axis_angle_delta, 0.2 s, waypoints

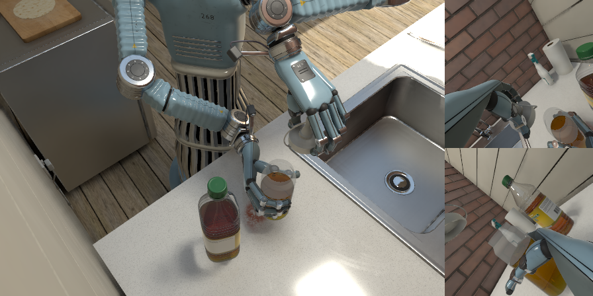R 515 335 91, 12 99 0, 99 -12 0, 67, tips 16 40 129, 24 123 128, 6 124 127, -11 128 123, -27 139 106. L 478 346 257, 0 0 -100, -70 -71 0, 62, tips 17 -52 128, 25 -130 127, 6 -131 127, -11 -124 122, -27 -127 106. Camera 994 319 867, -58 -17 -80, -24 97 -3

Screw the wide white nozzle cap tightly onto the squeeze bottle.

right position: 0.1 0.0 0.0; rotation: -0.06 0.94 0.32 0.1; gripper: 5.2; thumb: 0.1 0.8 0.0; index: -0.1 -1.1 -0.1; middle: 0.0 -0.6 -0.1; ring: 0.0 -0.3 0.0; little: 0.0 0.1 0.1
left position: 1.9 -2.2 -1.5; rotation: 0.10 -0.82 -0.57 0.1; gripper: 4.7; thumb: 0.1 -1.4 0.0; index: -0.1 1.3 0.0; middle: 0.0 0.8 0.0; ring: 0.0 0.0 0.0; little: 0.0 0.0 0.0
